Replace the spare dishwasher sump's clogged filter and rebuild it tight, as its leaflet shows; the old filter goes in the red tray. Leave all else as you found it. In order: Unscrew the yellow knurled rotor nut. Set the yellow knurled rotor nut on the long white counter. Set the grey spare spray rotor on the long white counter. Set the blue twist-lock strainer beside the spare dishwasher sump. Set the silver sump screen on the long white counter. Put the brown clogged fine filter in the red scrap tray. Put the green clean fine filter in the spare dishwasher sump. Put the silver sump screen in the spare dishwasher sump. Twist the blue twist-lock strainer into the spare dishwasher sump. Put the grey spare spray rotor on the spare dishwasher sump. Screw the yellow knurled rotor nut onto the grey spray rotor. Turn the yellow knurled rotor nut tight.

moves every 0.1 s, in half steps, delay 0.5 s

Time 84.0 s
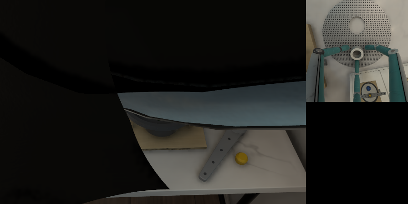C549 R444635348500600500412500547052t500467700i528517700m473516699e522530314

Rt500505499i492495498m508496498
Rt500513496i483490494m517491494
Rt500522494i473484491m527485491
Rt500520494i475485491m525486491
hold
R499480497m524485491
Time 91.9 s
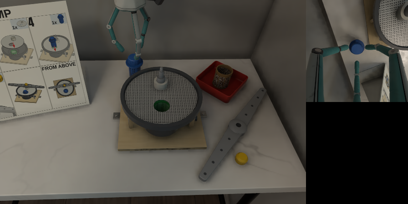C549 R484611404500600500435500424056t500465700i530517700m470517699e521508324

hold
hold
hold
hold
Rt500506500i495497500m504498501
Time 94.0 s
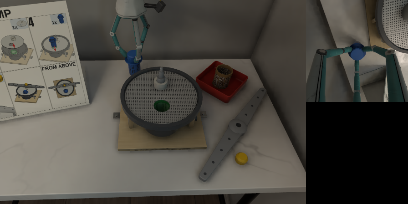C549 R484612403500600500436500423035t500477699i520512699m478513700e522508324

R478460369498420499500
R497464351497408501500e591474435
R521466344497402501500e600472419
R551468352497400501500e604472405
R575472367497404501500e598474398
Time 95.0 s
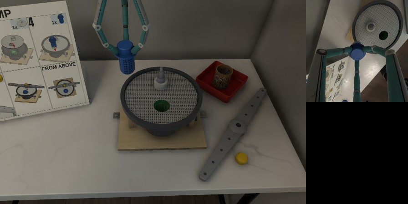C549 R483585369500600501507501400034t500477699i520512699m478512700e550493308

R524556484498480499500
R508548492
hold
hold
R498500499
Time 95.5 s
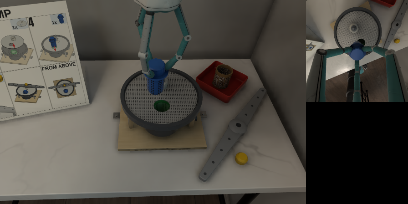C549 R503586351500600501562501421034t500477699i520512699m478512700e566491287

hold
hold
R498502499
R497510501
R498524499
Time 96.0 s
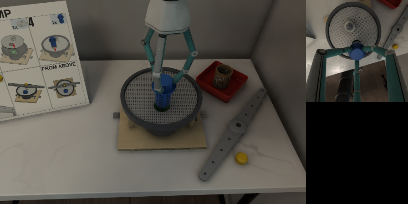C549 R505594350500600500566500425034t500477699i520512699m478512700e566493287

R498538499
R499550497
R499554497
R499554497502500501500
R497552497
R496544498e493514506
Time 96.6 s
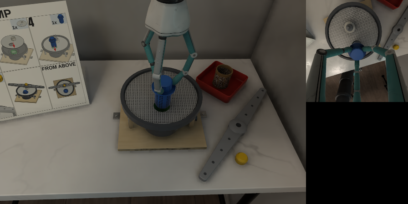C549 R505596351500600500566500425034t500477699i520512699m478512700e565495288

R498534499
R498520499
hold
hold
hold
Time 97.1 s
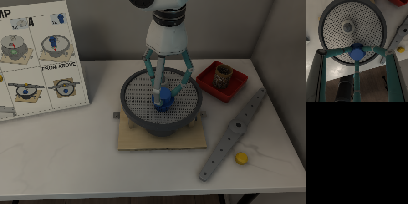C549 R505608350500600500566500425034t500477699i520512699m478512700e563499290

R499500497501544498500t500518495i477487491m525486490
R499500497500588500500t500527490i466481484m536480483
R499500497500622500500i465481484m536479483
R499498497500634500500i464481484
R499498497500636500500t500528490i462480483m537477482e503508493
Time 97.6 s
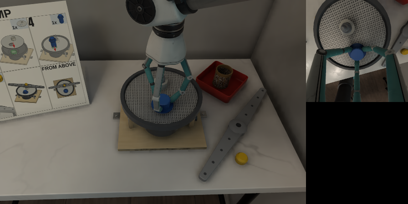C549 R505611351500600500566500425034t500477699i520512699m478512700e563500290

R499498497500638500500t500529489i460480482m539476481
R497498497500638500500
R497498497500638500500m538475481
R496498498500638500500
R496498498501638498500
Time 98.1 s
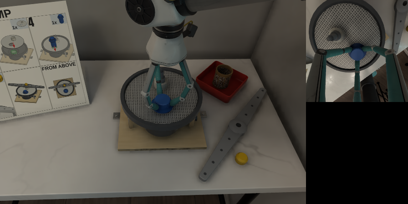C549 R505612350500600500507500400033t500478698i520511699m480513699e563502289

R496498498501640498500e501510494
R496498500500640500500
R496498500502640501500
R497498501502638501500i459481482
R497498501500638500500
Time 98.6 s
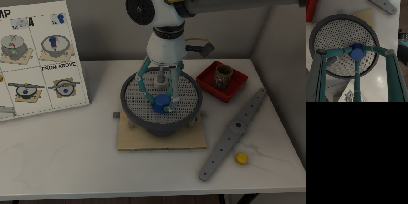C549 R506612350500600500422500438033t500478698i520511699m480513699e563505287

R497498501500638500500e501510494
R497498501500640500500t500530489i458481481m539475480
R497498501500640500500
R499498502500638500500
R499498502500638500500
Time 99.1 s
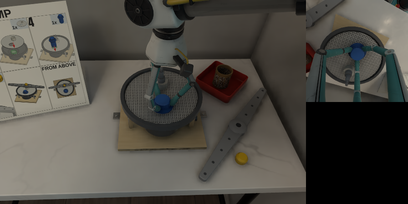C549 R505612350500600500405500530033t500478698i520511699m480512699e563508286

R499498502501638498500e499512493
R499498502501640498500
R499498502500640500500
R500498500500638500500
R502498501500626500500i460482481m539476480
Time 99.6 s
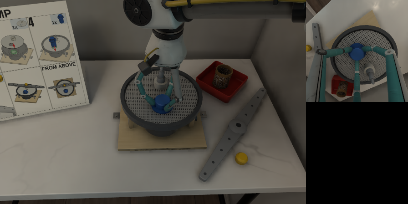C549 R505612350499600500471500596033t500478698i520511699m479512699e563511285

R502498501500612500500e501508494
R500498500501594498500
R501496498501578498500
R501496498501564498500
R501496498500556500500i458482481m539474480
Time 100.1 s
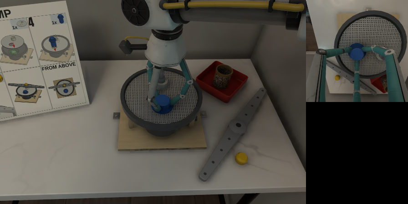C549 R505612350500600500563500578033t500478698i519511699m479512699e562514283

R500496500500552500500
R500498500500550500500i455485481m536471481
R502498501502540501500i454488481m534470481
R498498499500496500500t500529490i453490481m531468482
Ri452492480m529466481
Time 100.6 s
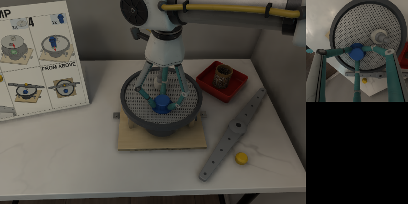C549 R505612350500600500596500529033t500478698i521509699m481514699e562516282

Ri451493480m529465481
hold
hold
R499496497t501525491i458492484m528471484
Rt500511497i483496495m512487495
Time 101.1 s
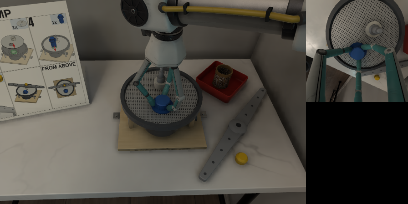C549 R505612350500600500600500509033t500478698i524507699m484516698e562516282

Rt500499500i500500501m500500501
Rt500499500i501501500m499500500
R498496499t500499500m498501500
R496492498t500499500i500502500
R496466498t500496500i503503500m496501500
R496436498t500488500i508508500m490503500
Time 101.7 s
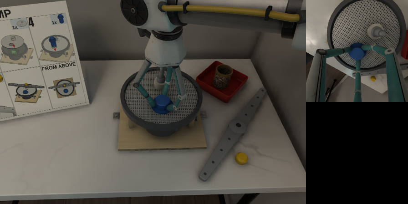C549 R505612350500600500599500514035t500477698i524508699m482515699e562516282

R499404497t500484501i511510500m485505501
R502390496500496500500t500483501i513511500m483507500
R516396498501478498500t500488500i510508500m487505500
R535418495498454499500
R559454495498426499500t500498500i502502500e528452471
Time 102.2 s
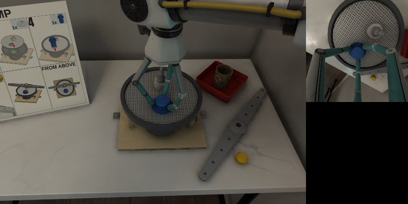C549 R505610350500600500599500513043t500473699i527511700m478517699e562516282

R577490494498404499500
R592520494500386500500
R601538493500374500500
R605546493500368500500
R605548493500366500500
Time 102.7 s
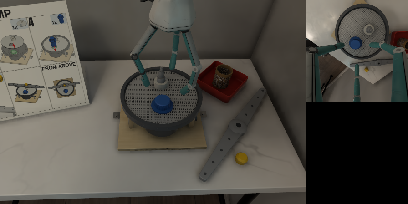C549 R508591350500600500596500528083t500452699i542524700m458524699e566508280

R605548493500366500500
R605550493500366500500
R605550493500366500500
R603552492501368498500
R595556493501380498500e502496494
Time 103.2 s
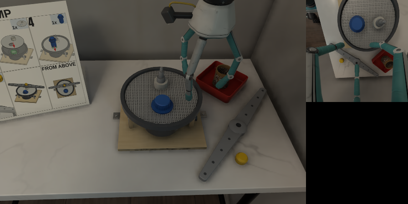C549 R528596349500600500545500589084t500452699i542524700m458524699e571502272

R579564495503398499500
R552576496500430500500
R528588497500460500500
R511584496501482498500
R503568497
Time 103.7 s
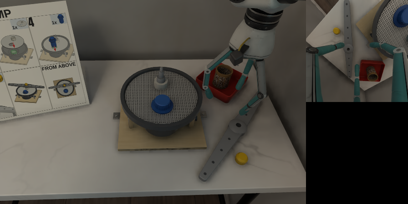C549 R552608348500600499448500585084t500452699i542524700m458524699e573500266

R499542497
hold
hold
hold
hold
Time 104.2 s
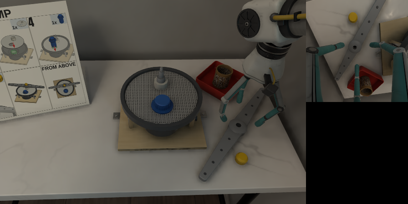C549 R559625348500600499424500565084t500452699i542524700m458524699e571505270

R498516499
R497534501500498500500
R497546501
R497540501
R498526499
hold
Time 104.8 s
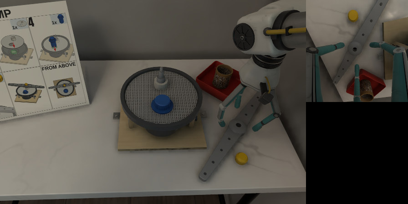C549 R559628348500600500424500564084t500452699i542524700m458524699e570507270

hold
hold
hold
Rt500506500i495497500m505497500
Rt500511500i490494500m510495500
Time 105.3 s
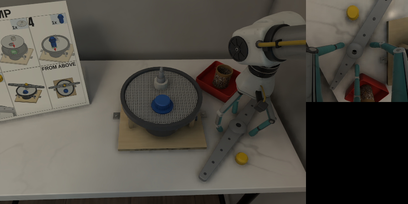C549 R559635349500600500423500564084t500452699i542524700m458524699e568511273

Rt500512500i490494500m510494500
Rt500512500i490494500m510494500
Rt500501500i498499500m502499500
Rt500508498i490494498m510493498
Rt500516495i480487494m520487494
Rt500521494i477485492m524485492
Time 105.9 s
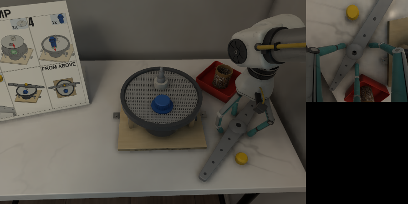C549 R559636349500600500423500564068t500460700i535520700m465520699e568511273

R498480499t500521495i483486494m518485494
R498452499t500527494i488484496m512483496
R496418498t500524495i492483497m507482497
R492390499500502500500i493481496m507480496
R487378501500506500500
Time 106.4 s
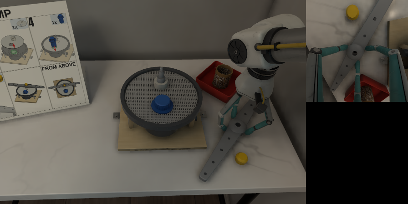C549 R559636349500600500423500564048t500464699i521517697m479518697e568511273

R477378508500510500500i494481496m506480496
R457392514499518502500
R432404527499530502500t500526494i495481496m504480496
R405414538499542502500i496481496m504480496e490496533
R384416548500550500500i497481497m503479496e482504553
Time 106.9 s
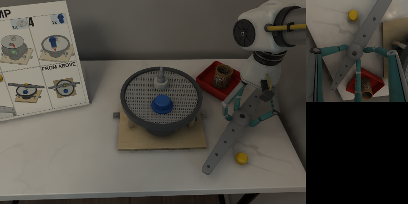C549 R558621349500600500424500565045t500463699i519515697m481516697e572504269

R378418552500554500500e477508560
R382422547498552499500i499481497m502480497e473512562
R387438545498550499500e470512565
R387460545500552500500e460524572
R384484548500552500500e456528572
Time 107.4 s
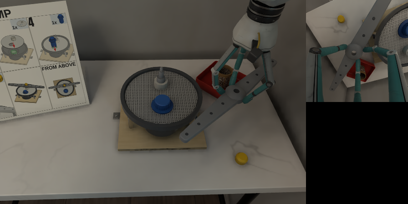C549 R544601355500600500440499580045t500461699i520514697m480515697e572500271

R384500548500552500500
R395512542500546500500
R417516532500538500500
R443514521502526501500
hold
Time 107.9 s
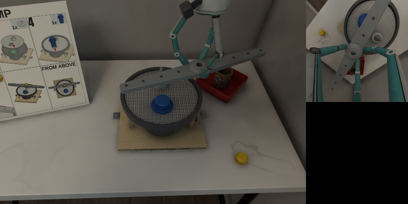C549 R521591365500600500473500596046t500461699i520513698m480514698e565504285

hold
R496498498
hold
hold
R496504498
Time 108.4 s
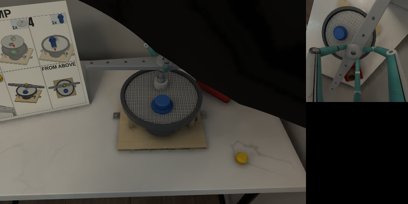C549 R505594371500600500496500600046t500461699i520513698m480514698e557509295

R496512500
R496524500
R497528501
R496532498
R496532498
R497532497
R499528497
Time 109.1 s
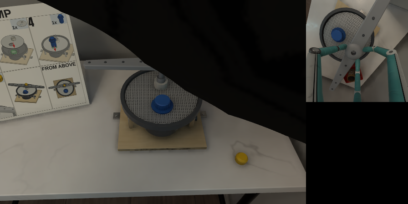C549 R505595372500600500498500600046t500461699i520513698m480514698e556510296

R499518497
hold
hold
hold
hold
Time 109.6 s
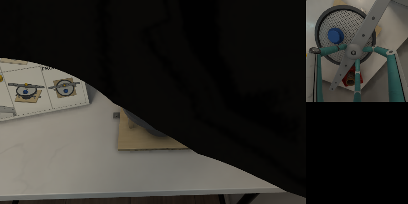C549 R504603372500600500497500600046t500461699i520513698m480514698e554514296

Rt500521496i499487498m505491498
R497496497t500507499i500495499m501495499
Rt500499500i501500500m499500500
Rt500498500i501500500m498499500
R498496499t500499500i502501500m497500500
R498490499t500499500m497500500
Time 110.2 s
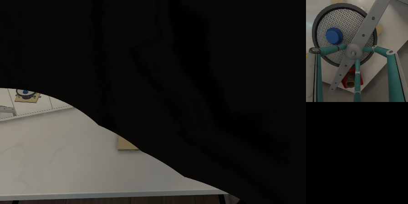C549 R504604372500600500497500600046t500461699i520514698m480515698e554514296

R498466499t500496500i507503500m492502500
R499438497t500496500i511505501m487505501
R506418492500492500500i510504501m490504501
R515416480500482500500t500501500i507502501m494502501
R534440462498462499500t500503500m498500501
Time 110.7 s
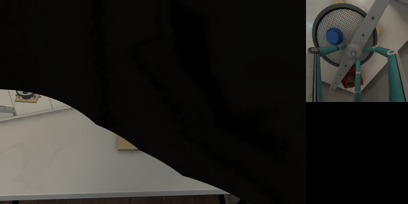C549 R504604372500600500497500600051t500458699i522515698m478516698e554514296

R555466443498444499500t500504501e550458443
R580494421498420499500t500504500
R598512403500400500500t500503500
R607526393500390500500
R607532393500390500500
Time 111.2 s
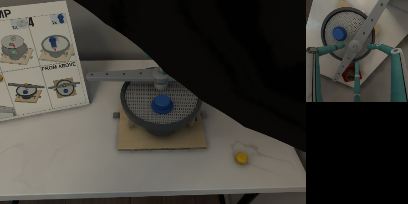C549 R506592370500600500492500600069t500455699i534520699m466520699e556510295

R596542402500398500500
R588552412498406499500
R583564414498410499500
R584574416500412500500
R580586421500418500500
